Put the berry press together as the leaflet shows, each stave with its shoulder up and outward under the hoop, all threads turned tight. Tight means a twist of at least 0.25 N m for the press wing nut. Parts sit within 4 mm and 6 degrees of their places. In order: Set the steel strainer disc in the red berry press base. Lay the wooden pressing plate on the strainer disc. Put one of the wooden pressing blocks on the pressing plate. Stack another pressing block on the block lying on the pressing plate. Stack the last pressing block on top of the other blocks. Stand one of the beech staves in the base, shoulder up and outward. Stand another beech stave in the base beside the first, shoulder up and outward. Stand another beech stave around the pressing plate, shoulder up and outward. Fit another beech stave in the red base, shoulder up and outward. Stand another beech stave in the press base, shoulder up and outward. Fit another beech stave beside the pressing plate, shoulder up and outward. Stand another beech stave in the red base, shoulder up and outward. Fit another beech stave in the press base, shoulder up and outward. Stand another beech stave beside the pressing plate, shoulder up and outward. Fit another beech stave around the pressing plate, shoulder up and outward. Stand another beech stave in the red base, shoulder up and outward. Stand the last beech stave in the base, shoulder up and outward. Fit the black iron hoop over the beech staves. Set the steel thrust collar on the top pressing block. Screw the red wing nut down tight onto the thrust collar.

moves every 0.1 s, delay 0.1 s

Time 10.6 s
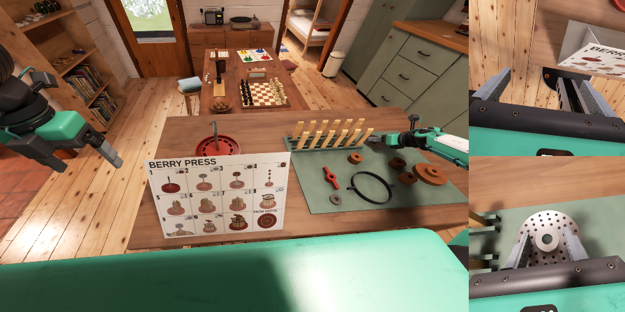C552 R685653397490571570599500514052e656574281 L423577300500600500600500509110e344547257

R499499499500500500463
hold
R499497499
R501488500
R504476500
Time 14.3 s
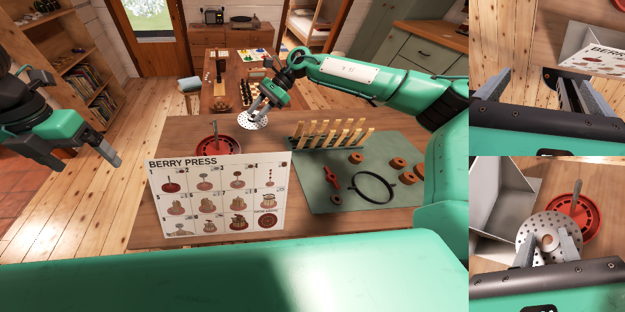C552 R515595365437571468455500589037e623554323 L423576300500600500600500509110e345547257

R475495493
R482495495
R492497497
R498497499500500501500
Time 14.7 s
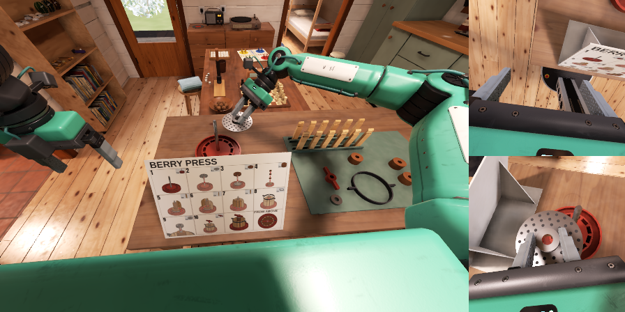C552 R501594362438571467453500588037e614553328 L423577300500600500600500509110e345547256

hold
hold
hold
hold
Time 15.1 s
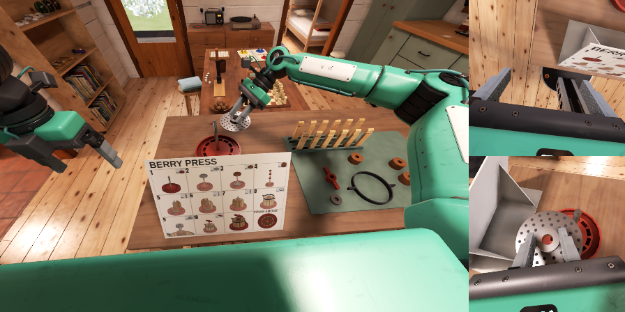C552 R501594362438571467453500588037e614553328 L423577300500600500600500509110e345547256

R502499498
R503499498
hold
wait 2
R489499504
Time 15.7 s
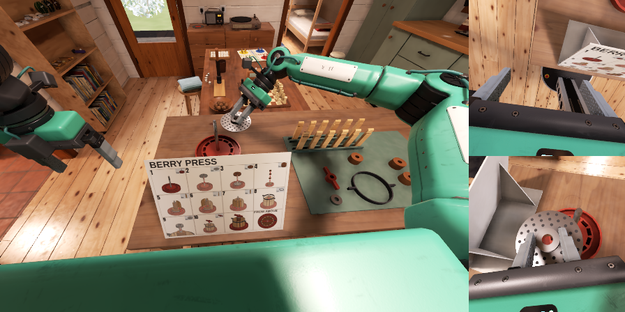C552 R502594362438571467453500588037e615554328 L423577300500600500600500509110e345547256

R476500509
R465502512
R462504514
R465505512e464501514
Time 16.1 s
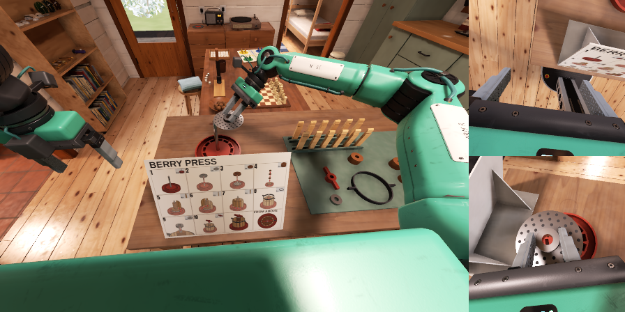C552 R491595366438571466453500588037e602555334 L423577300500600500600500509110e345547256

R472505510
R485504506
R496504501
R502504499
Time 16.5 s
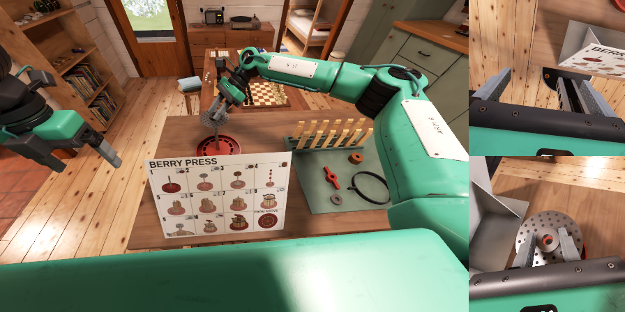C552 R481598370438571467453500588037e594555337 L423576300500600500600500509110e345547256

R502504498
R501505499
R501505499
R501506499
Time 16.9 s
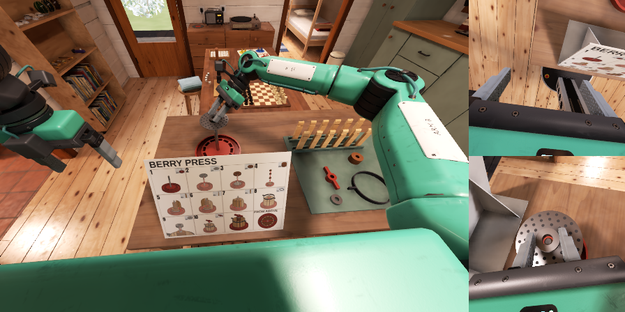C552 R481600370438571467453500588037e594556337 L423576300500600500600500509110e345547256

R502507499
R502514499
R502521499
R501532499
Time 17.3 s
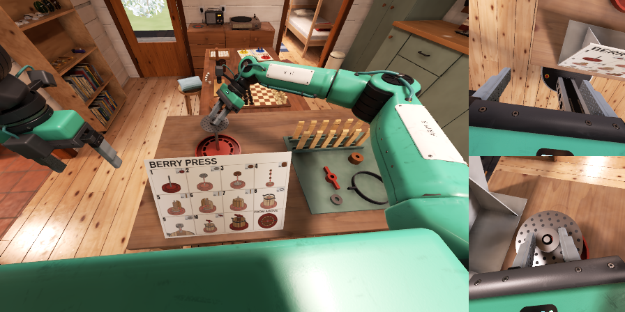C552 R481604370438571467453500588037e594558337 L423576300500600500600500509110e345547256

R501541499
R501547499e494525500
R502547499e493524500
R502544498500500500500
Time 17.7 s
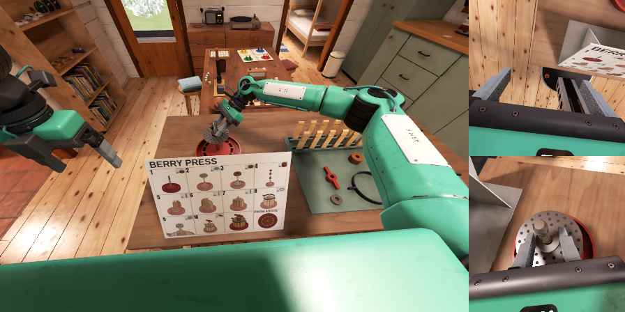C552 R481624370437571467453500588037e592570337 L423577300500600500600500509110e345547256

R502540498
R501532499
R502526499
R501517499
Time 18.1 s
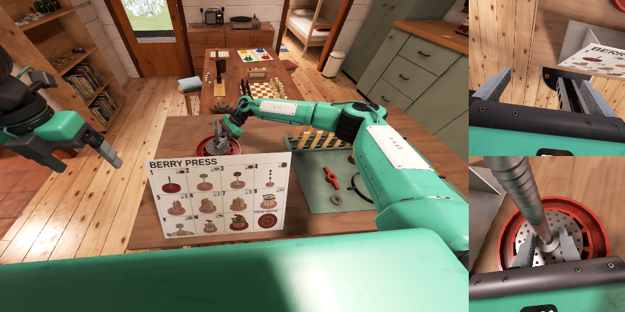C552 R481641370437571467453500588037e590579336 L423577300500600500600500509110e345547256

R501510499
R501503499
hold
hold
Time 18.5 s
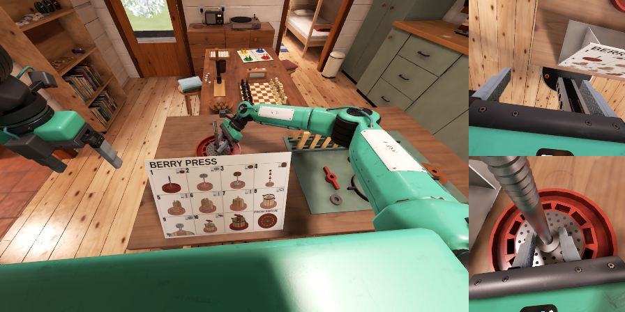C552 R481644370437570467453500588037e590580336 L423577300500600500600500509110e345547257

hold
R501503499500500499517
hold
hold
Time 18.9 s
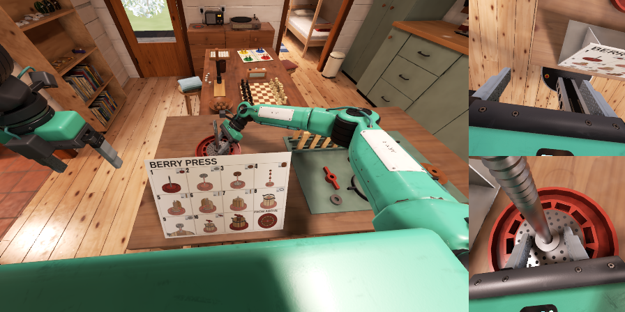C552 R481645370438571466453501588054e589581336 L423577300500600500600500509110e345547256

R502499498
R506495500
R512487504
R523482507500501501500
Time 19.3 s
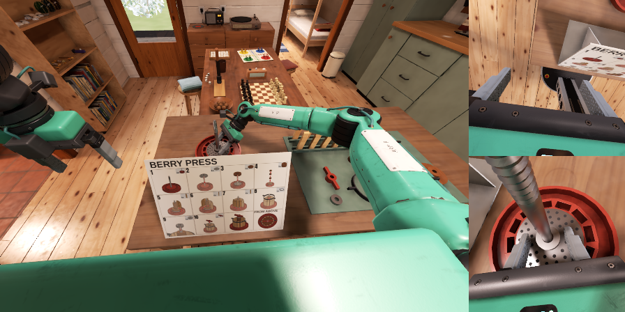C552 R483643371438571466453501588054e591579336 L423577300500600500600500509110e345547256

R536483505500502501500e527489494
R549487501500506500500
R558492495501511500500
R564496492500519500540
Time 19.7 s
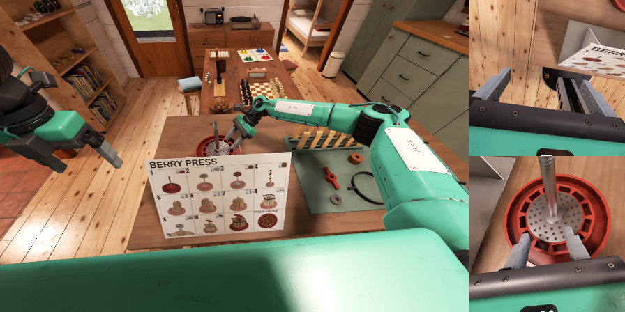C552 R498638372436571471459500591054e602576333 L423577300500600500600500509110e345547256

R565497490500526500540
R563497489500530500540e564482455
R560498489500532500526
R558498490500534500500
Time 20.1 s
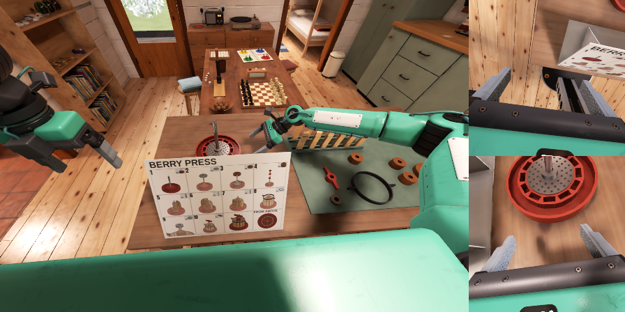C552 R525637369429571498497500600110e630570317 L423577300500600500600500509110e345547256

R558499490500534500500
R556499490500533500500
R553499491500531500500e526481459
R550499491499530500500e524496457 Le500499501
